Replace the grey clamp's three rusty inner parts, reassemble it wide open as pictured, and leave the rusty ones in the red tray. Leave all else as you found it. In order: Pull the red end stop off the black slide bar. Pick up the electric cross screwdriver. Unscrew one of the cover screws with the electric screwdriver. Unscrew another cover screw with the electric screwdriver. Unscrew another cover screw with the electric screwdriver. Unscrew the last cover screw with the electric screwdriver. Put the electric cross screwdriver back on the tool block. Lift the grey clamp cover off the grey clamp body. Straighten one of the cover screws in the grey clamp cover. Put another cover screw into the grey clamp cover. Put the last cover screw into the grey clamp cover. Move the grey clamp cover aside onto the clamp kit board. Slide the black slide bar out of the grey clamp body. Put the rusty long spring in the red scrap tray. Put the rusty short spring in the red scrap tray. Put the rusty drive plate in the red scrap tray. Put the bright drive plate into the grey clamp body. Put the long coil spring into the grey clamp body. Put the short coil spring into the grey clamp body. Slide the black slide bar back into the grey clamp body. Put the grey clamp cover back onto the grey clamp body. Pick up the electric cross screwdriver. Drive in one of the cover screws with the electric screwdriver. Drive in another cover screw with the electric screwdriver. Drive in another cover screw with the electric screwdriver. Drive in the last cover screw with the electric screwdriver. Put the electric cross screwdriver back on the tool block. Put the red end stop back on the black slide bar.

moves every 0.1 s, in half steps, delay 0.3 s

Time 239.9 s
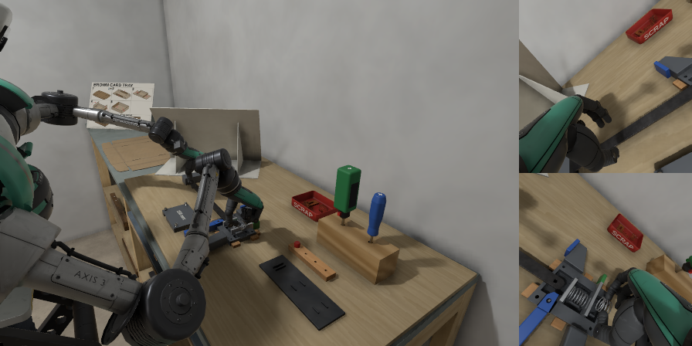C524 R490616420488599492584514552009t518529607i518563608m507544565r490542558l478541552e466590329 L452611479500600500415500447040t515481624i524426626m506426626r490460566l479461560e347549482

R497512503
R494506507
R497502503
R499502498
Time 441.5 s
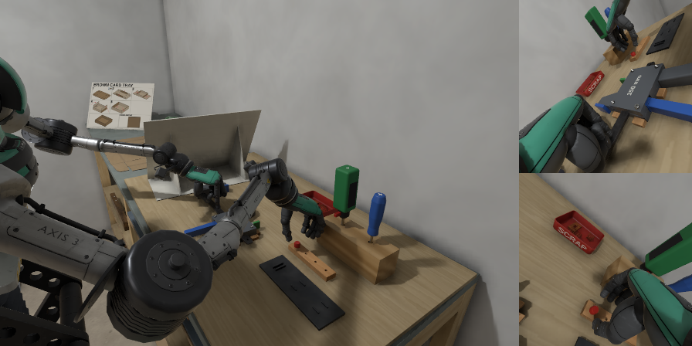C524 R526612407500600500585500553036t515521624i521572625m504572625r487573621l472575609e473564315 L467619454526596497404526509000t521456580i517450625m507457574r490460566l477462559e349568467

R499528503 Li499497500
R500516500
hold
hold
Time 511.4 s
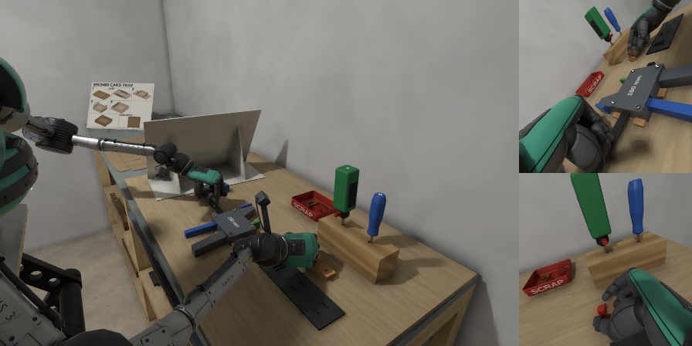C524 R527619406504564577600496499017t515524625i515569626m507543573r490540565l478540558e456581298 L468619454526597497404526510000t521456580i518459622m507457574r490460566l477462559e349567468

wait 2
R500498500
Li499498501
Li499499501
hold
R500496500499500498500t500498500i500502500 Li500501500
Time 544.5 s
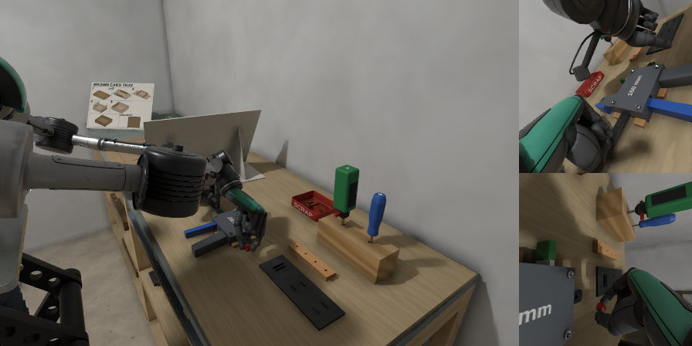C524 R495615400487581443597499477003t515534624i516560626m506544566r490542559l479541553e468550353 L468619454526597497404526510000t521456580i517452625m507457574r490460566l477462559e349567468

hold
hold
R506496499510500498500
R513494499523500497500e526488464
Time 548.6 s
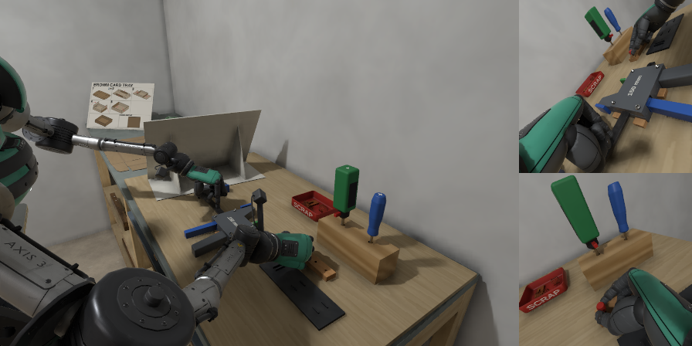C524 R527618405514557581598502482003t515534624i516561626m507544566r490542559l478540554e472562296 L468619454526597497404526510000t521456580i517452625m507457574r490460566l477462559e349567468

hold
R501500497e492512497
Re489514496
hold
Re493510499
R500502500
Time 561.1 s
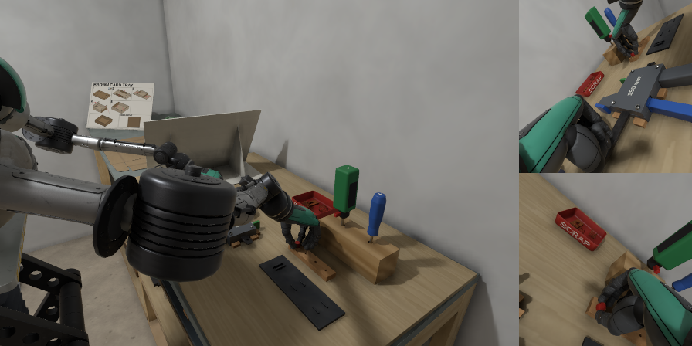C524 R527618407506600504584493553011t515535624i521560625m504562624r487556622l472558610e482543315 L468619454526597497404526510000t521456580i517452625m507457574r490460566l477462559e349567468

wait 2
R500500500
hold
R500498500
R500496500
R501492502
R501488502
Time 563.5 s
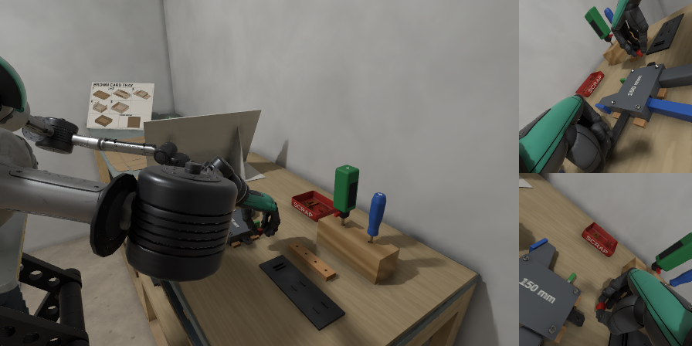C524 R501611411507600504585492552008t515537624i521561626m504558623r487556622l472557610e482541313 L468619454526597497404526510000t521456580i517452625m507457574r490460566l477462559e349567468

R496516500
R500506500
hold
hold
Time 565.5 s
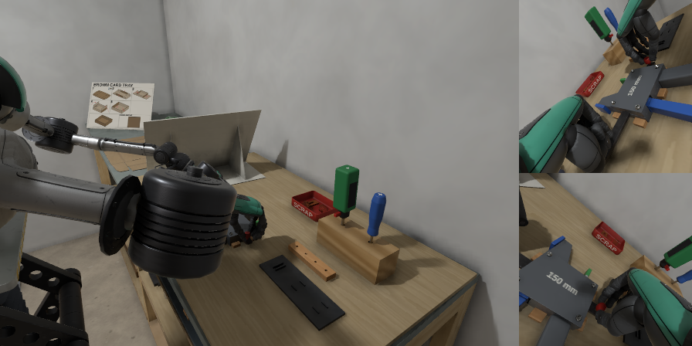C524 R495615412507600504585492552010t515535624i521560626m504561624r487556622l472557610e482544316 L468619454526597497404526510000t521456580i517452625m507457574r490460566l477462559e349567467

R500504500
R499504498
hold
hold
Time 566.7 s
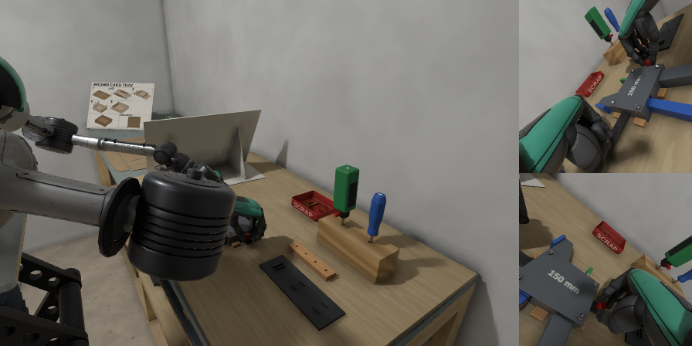C524 R494616412507600504585492552007t514537624i522561626m504559624r487556622l472557610e481544316 L468619454526597497404526510000t521456580i517452625m507457574r490460566l477462559e349567467

hold
R503504497t506515495i497483493
R501504497
hold
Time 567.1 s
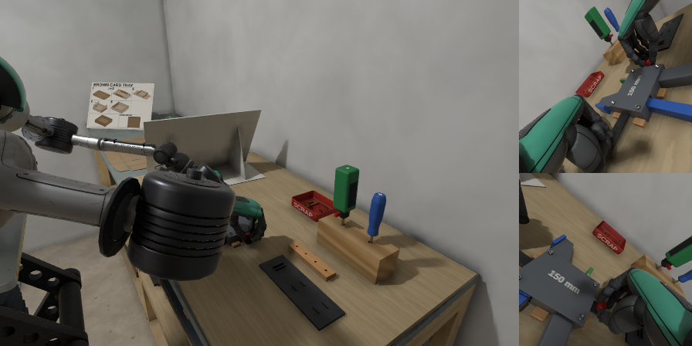C524 R494616412507600504585492552006t513538624i523560626m504559624r487556622l472557610e481544317 L468619454526597497404526510000t521456580i517452625m507457574r490460566l477462559e349567467

R500506500
hold
R502504499
Rt507516494
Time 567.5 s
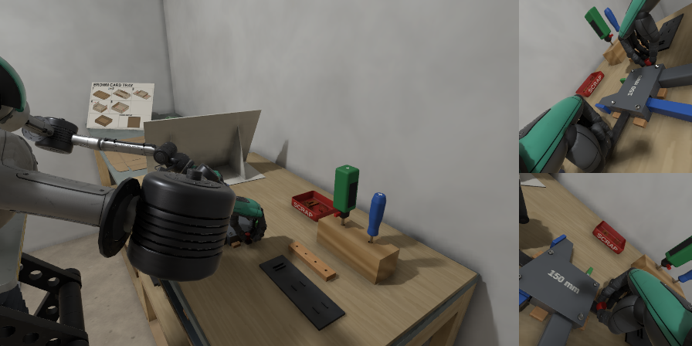C524 R494616412507600504585492552007t513538624i522560626m504558623r487556622l472557610e481544316 L468619454526597497404526510000t521456580i517452625m507457574r490460566l477462559e349567467

hold
hold
R499504498
R497506499
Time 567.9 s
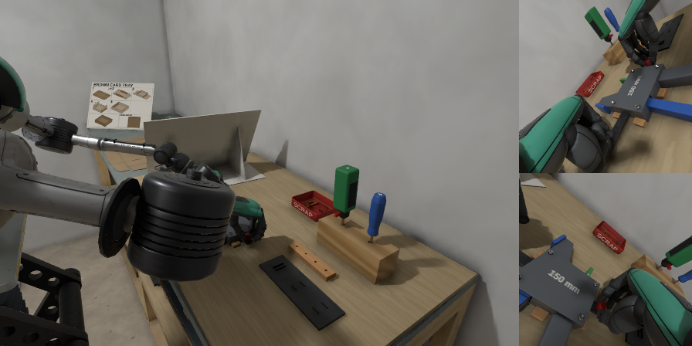C524 R494616412507600504585492552007t514537624i522560626m504558623r487556622l472557610e481545317 L468619454526597497404526510000t521456580i517452625m507457574r490460566l477462559e349567467

R498506501
R501506502
R503506501
R504506500
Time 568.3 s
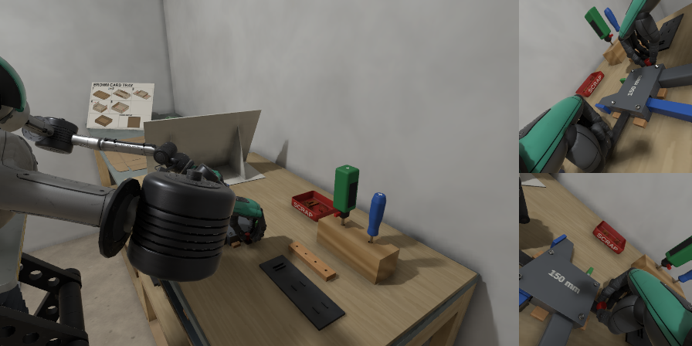C524 R494616412507600504585492552007t514538624i522561626m504558623r487556622l472557610e481545317 L468619454526597497404526510000t521456580i517452625m507457574r490460566l477462559e349567468

R504506498
R501506497
R498506496t507516494m500501500
R497506499
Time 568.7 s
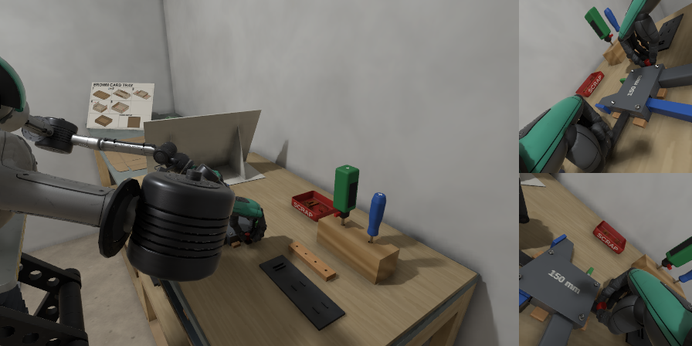C524 R495617412507600504585492552007t514537624i522560626m504558623r487556622l472557610e481545317 L468619454526597497404526510000t521456580i517452625m507457574r490460566l477462559e349567467

Rm501499500
R500506500
R502506499
hold
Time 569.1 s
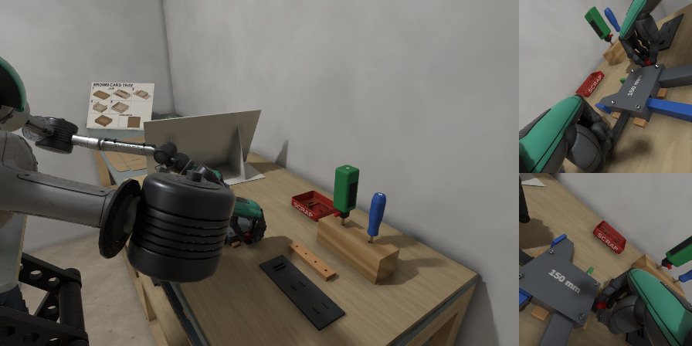C524 R494617412507600504585492552007t515537624i522561626m504559623r487556622l472557610e481545317 L468619454526597497404526510000t521456580i517452625m507457574r490460566l477462559e349567467

hold
hold
R499506498
R498506501
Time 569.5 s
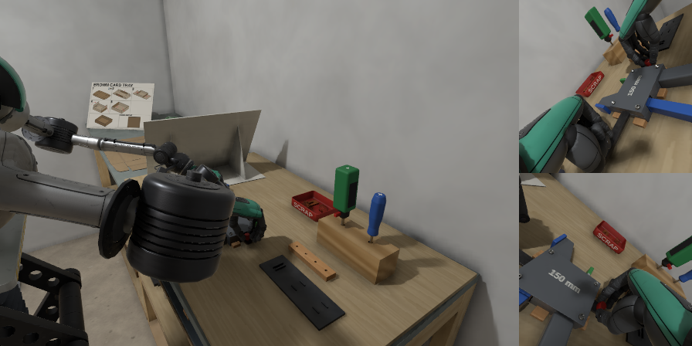C524 R494617412507600504585492552007t516537624i522561626m505558624r487556622l472557610e481545317 L468619454526597497404526510000t521456580i517452625m507457574r490460566l477462559e349567468

Rt504515495i498482493
R503508501
hold
R503508497
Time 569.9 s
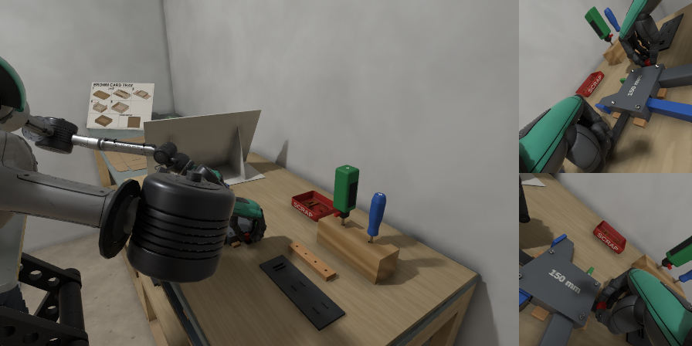C524 R494617412507600504585492552007t516537624i522561626m505558623r487556622l472557610e481545317 L468619454526597497404526510000t521456580i517452625m507457574r490460566l477462559e349567467

hold
R500508496
R497510499
hold
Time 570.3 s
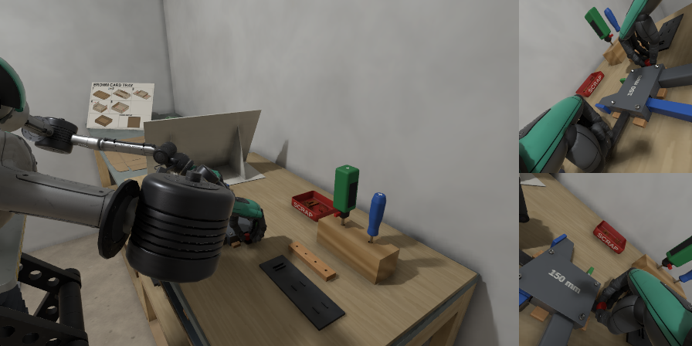C524 R494617412507600504585492552008t516536624i520561626m505558623r487556622l472557610e481545317 L468619454526597497404526510000t521456580i517452625m507457574r490460566l477462559e349567467

R500510500
R503510501
R504510498
hold
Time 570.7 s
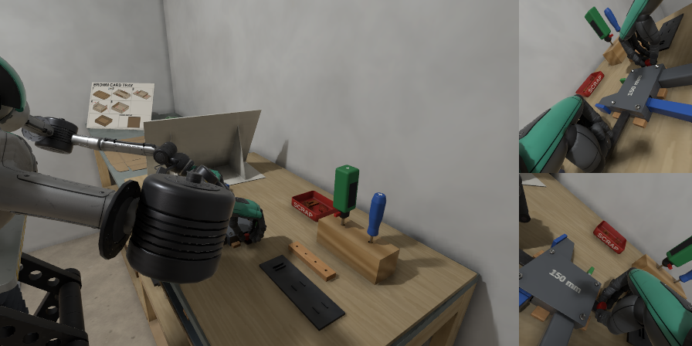C524 R494617413507600504585492552008t516536624i520561626m505558623r487556622l472557610e481545317 L468619454526597497404526510000t521456580i517452625m507457574r490460566l477462559e349567468

R501506497
R499506498t503517494
R497506499
hold
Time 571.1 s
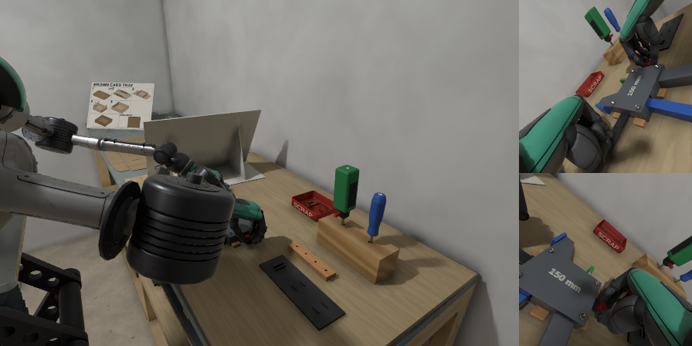C524 R495618412507600504585492552008t516536624i520560626m505558624r487556622l472557610e481546317 L468619454526597497404526510000t521456580i517452625m507457574r490460566l477462559e349567467

R500506500
hold
hold
hold
Rt501508498i500491497
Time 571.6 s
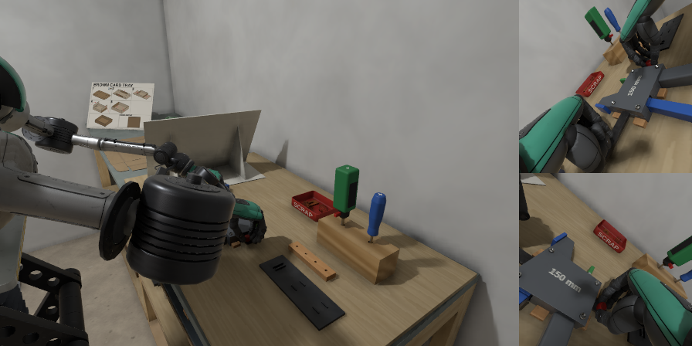C524 R495618412507600504585492552008t516536624i520560626m505558624r487556622l472557610e481546317 L468619454526597497404526510000t521456580i517452625m507457574r490460566l477462559e349567468

Rt501500500i500500501
Rt500499500i500501500m500501500r500501500l500501500
Rt500499500i500501500m500502500r500502500l500502500
Rt500498499i500502499m500503500r500503500l500503500
Rt500497500i500502500m500504501r500504500l500504500
Rt500493500i500505499m500509502r500509500l500508500
Rt499494500i500503499m499512503l500508500
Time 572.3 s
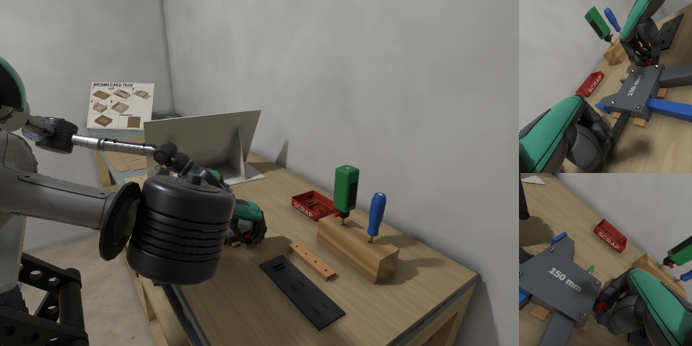C524 R495618412507600504585492552011t516534625i520562626m505558623r487556622l472558610e481546317 L468619454526597497404526510000t521456580i517452625m507457574r490460566l477462559e349567467

Rt499497500m499513503
Ri500499500m499506502
R500494500m500497500
R500482496m500495500e505486496
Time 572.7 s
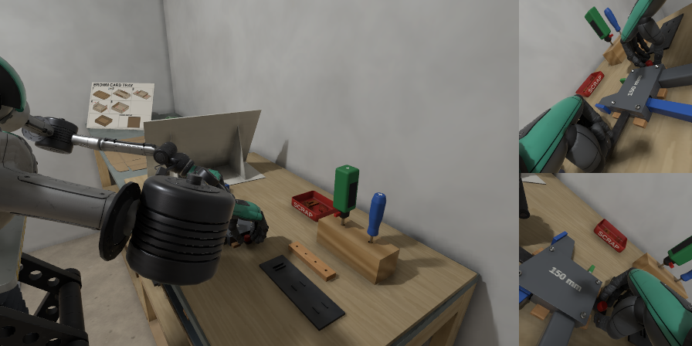C524 R494618412507600504585492552022t516529624i521566625m505565624r487565622l472566610e481546317 L468619454526597497404526510000t521456580i517452625m507457574r490460566l477462559e349567467

R501472493e507482490
R503472492m500498500e505484491
R502480495
hold
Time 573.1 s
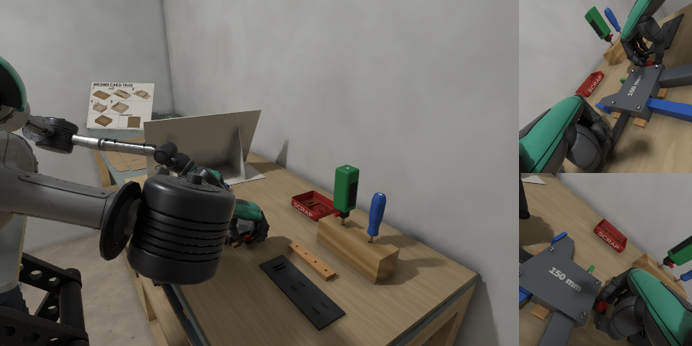C524 R494617412507600504585492552024t515528624i521566625m504568625r487566622l472569610e481545316 L468619454526597497404526510000t521456580i517452625m507457574r490460566l477462559e349567468

hold
Rt500502500i500498500m500497500r500497500l500496500
Rt500505500i500496500m500495500r500494500l500494500
Ri500495500m500495500l501494500
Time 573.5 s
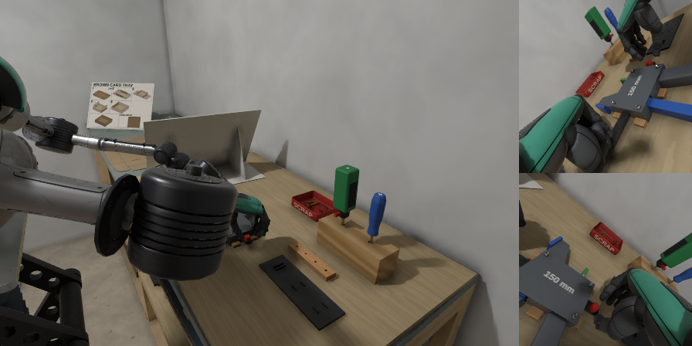C524 R495613411507600504585492552023t515528624i521566625m504566625r487566622l472569610e482543315 L468619454526597497404526510000t521456580i517452625m507457574r490460566l477462559e349567468

Rt500504500i501495500m500495500r500494500l501494500
Rt500504500i501495500m500495500r500494500l500494500
Rt500504500i500495500m500495500r500494500l500494500
Rt500504500i500495500m500495500r500494500l500494500
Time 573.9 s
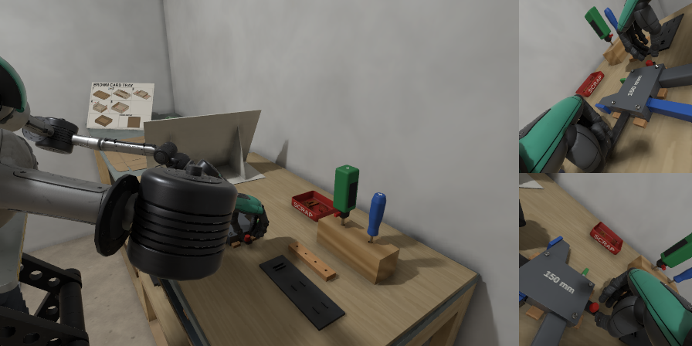C524 R495613411507600504585492552014t515532624i521561625m504561625r487561622l472562610e482543315 L468619454526597497404526510000t521456580i517452625m507457574r490460566l477462559e349567468

Rt500504500i500495500m500495500r500495500
Rt500504500i500495500m500495500
Rt500505500i500496500
Rt500502500i500499500m500499500
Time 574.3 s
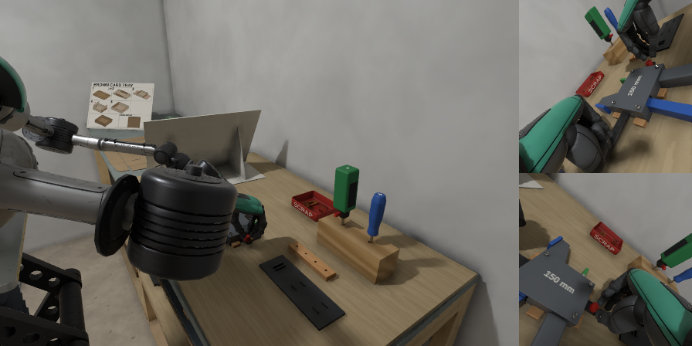C524 R495613411507600504585492552003t515537624i521555626m504554625r487553622l472555610e482543315 L468619454526597497404526510000t521456580i517452625m507457574r490460566l477462559e349567468

R500508500t501511496i499493497m500497498
R500514500t502523490i498486494m501494497
R500516500t503527487i498484493m501493496
R499512498t503518493i499489496m501496498
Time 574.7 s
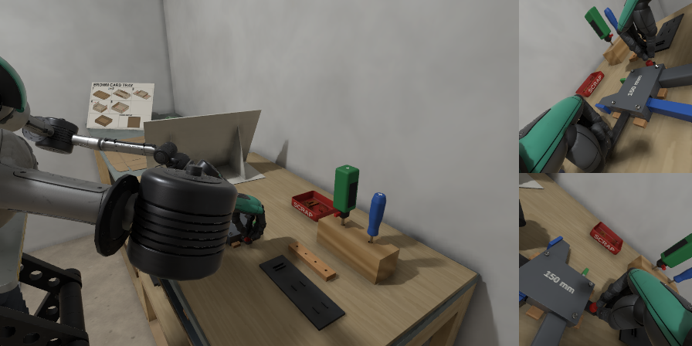C524 R495613411507600504585492552000t515541625i521552626m504551625r487551622l472553610e482543315 L468619454526597497404526510000t521456580i517452625m507457574r490460566l477462559e349567468

R498512496t502508497i500495498m500499499
R499514498t501500500i499499500m499501501
Rt500500499m499500500
R502514499i500499500
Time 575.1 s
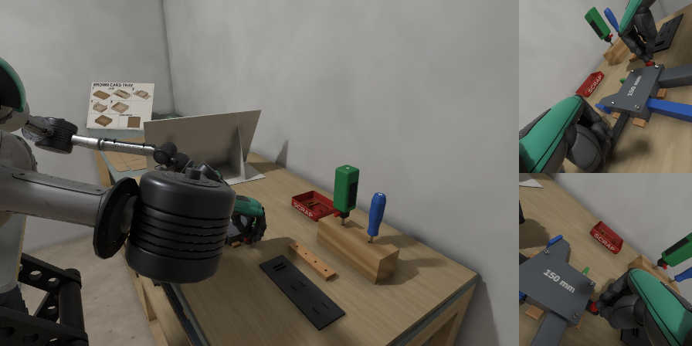C524 R495615411507600505585491552000t514544623i522551626m505549625r487551622l472553610e482544315 L468618454526597497404526510000t521456580i517452625m507457574r490460566l477462559e349567468

R500514500
R498514501i500501500
R496514500
hold
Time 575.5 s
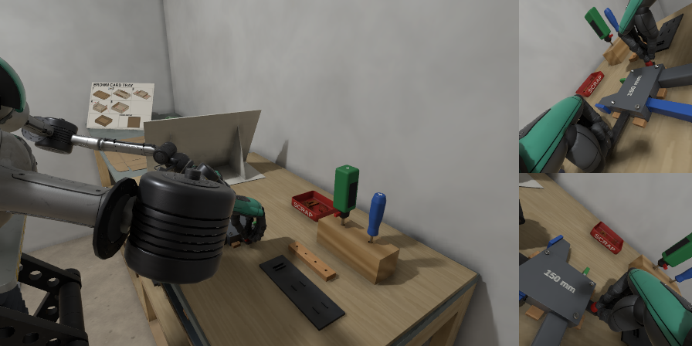C524 R495615411507600505585491552000t514540624i521549625m504550625r487551622l472553610e482544315 L468619454526597497404526510000t521456580i517452625m507457574r490460566l477462559e349567468

R497514497
R496514495t501504499
R498514495
R500514496
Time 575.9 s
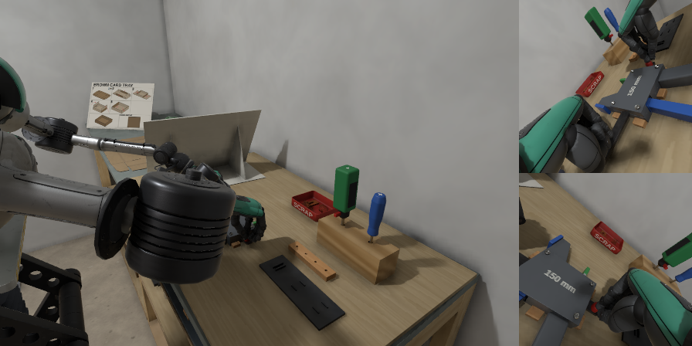C524 R495615411507600505585491552000t513539624i521548625m504549625r487551622l472553610e482544315 L468619454526597497404526510000t521456580i517452625m507457574r490460566l477462559e349567468

Ri501502500
R499516498
Rt501503498
Ri501503501
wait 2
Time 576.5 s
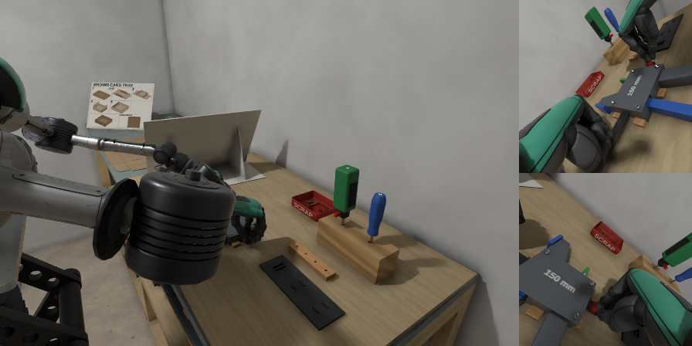C524 R495615411508600505585491552000t513539624i522547625m504549625r487551622l472553610e482544315 L468618454526597497404526510000t521456580i517452625m507457574r490460566l477462559e349567468

hold
R497494497
R495472494i501505501
R498450481499500503500t500495501i501512503m500508502r499508501l498507501e506472475
R496442460499500503500t500479502i501526503m500524502r499521501l498521502e506464456
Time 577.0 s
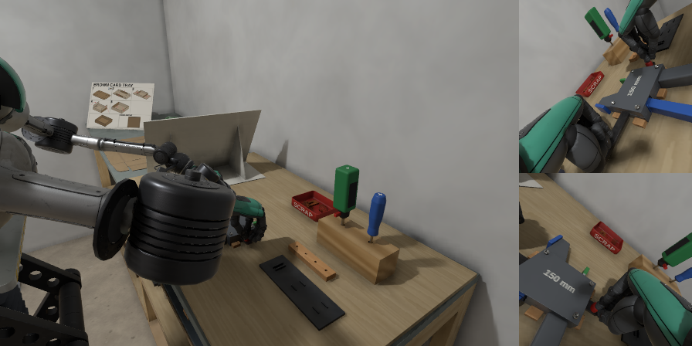C524 R495615411507600505585491552000t513539623i522548625m504549625r487551622l472553610e482544315 L468619454526597497404526510000t521456580i517452625m507457574r490460566l477462559e349567468

R490444432497500503500t500470501i502532501m501527501r499532500l499525501e501464434
R486448414496498506500t501475500i500528498m501525499r501524499l502523498 L499496498
R485450408494498507500i498516496l502514498 L499478498
R486454410494498507500i498507498m500507499r501504499 L495458498
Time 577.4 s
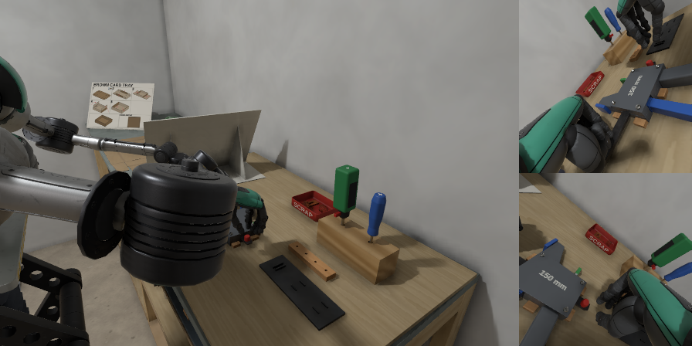C524 R494605405506600504585493552022t514527625i523564629m503565627r486565623l470568612e483539310 L468619455526597497404526510000t521456580i517452625m507457574r490460566l477462559e349567468

R488462429496498506500l501503499 L485444496500496500500
R491472449 L471440489499490503500
R495484474497500503500t500501500i500499500 L448440482499480507500
L428440475500472509500
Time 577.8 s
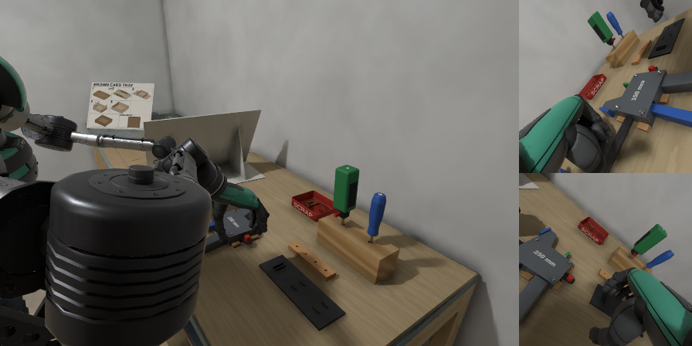C524 R491595386502600501585498553061t514508624i522585626m504584625r487584622l472586610e480533291 L467613454526597497404526510000t521456580i517452625m507457574r490460566l477462559e348565468

L420442472500470509500
R500500500 L422446471500470509500
Rt501500500 L435458476499476507500
L453470484501482506500
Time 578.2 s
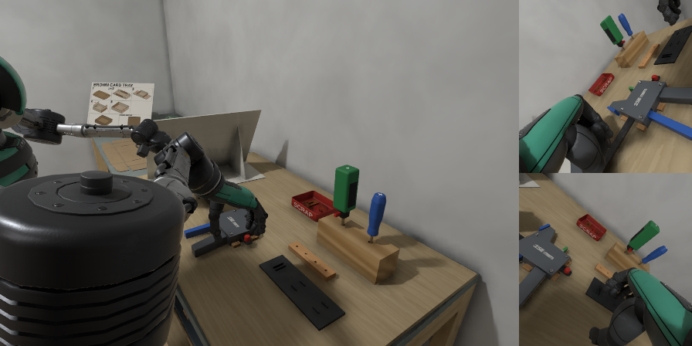C524 R489592382500600500584500554061t514509624i521585626m504584625r487585622l473587609e477531284 L455600450522598501403522494000t521456580i517452625m507457574r490460566l477462559e340561470

L476486491
L492496497
hold
hold
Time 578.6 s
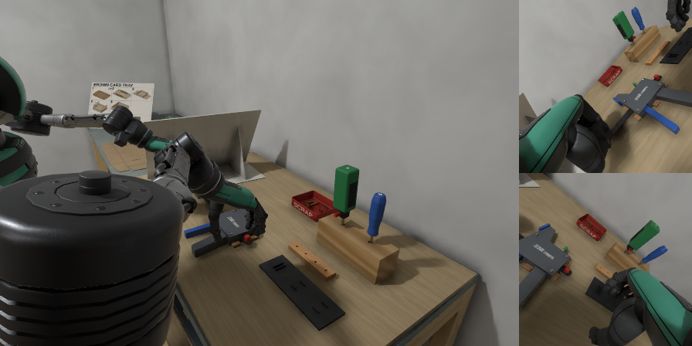C524 R489592381500600500584500554061t515509624i521585626m504584625r487585622l473587609e477531284 L443592446518598504404518479000t521456580i517452625m507457574r490460566l477462559e331555471

hold
hold
hold
hold
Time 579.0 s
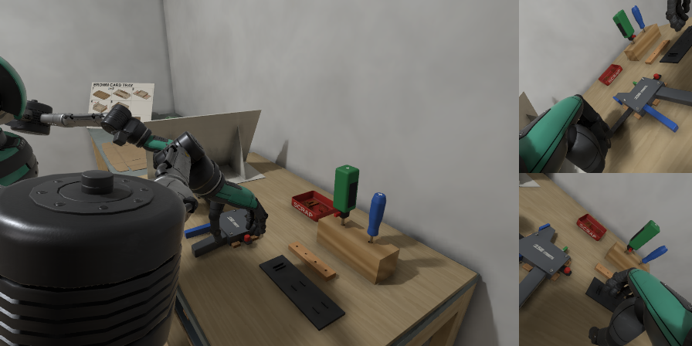C524 R490593382500600500584500554061t515509624i521585626m504584625r487585622l473587609e477531284 L442592446517598504404518479000t521456580i517452625m507457574r490460566l477462559e331554471

hold
hold
hold
hold
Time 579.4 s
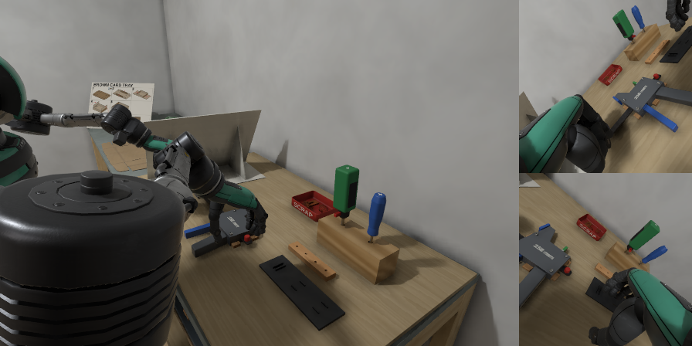C524 R490592382500600500584500554061t515509624i521585626m504584625r487585622l473587609e477531284 L442592446517598504404518479000t521456580i517452625m507457574r490460566l477462559e331554471

hold
hold
hold
hold
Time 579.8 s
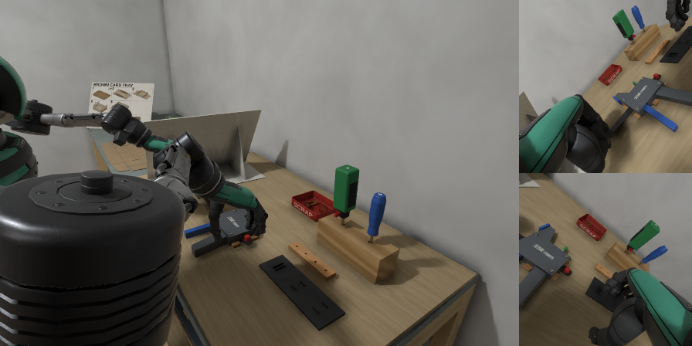C524 R490592382500600500584500554061t515509624i521585626m504584625r487585622l473587609e477531284 L442592446517598504404518479000t521456580i517452625m507457574r490460566l477462559e331554471

done
